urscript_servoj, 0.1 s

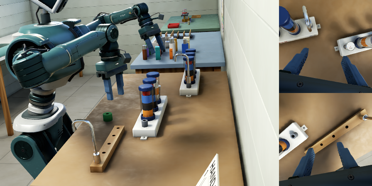R joints 101 65 -84 126 -79 99 86, 359 -248 205, 4 0 -100, -40 -92 -1, 50. L joints 121 83 -104 119 -83 79 11, 425 339 237, 37 -18 -91, -43 -90 0, 73. Torso joints 414. Base. Camera 694 -1429 588, -20 93 -30, 98 18 -8
servoj([1.7591, 1.1284, -1.4734, 2.1985, -1.3809, 1.7213, 1.5013]) # right
rq_move(139) # right
servoj([2.1173, 1.4480, -1.8169, 2.0688, -1.4438, 1.3778, 0.1874]) # left
rq_move(85) # left
set_torso([0.414])
set_base([0.000, 0.000, 0.0000])

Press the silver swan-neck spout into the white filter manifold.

servoj([1.7471, 1.3058, -1.4456, 2.2394, -1.3893, 1.7504, 1.2340]) # right
rq_move(148) # right
servoj([2.1176, 1.4473, -1.8168, 2.0694, -1.4448, 1.3786, 0.1889]) # left
